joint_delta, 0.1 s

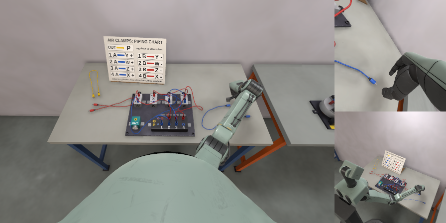R joints 38 36 70 16 -67 -50, 693 -416 92, 6 -31 -95, 99 10 3, 30, tips 19 21 149, 20 87 150, 8 52 90, -13 49 80. Torso joints 703. Base. Head 0 56. Camera 101 0 811, 56 0 -83, 0 -100 0

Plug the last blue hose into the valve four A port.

R500500500500500500487t500510500i500492500m500500500r500500500 B500500500
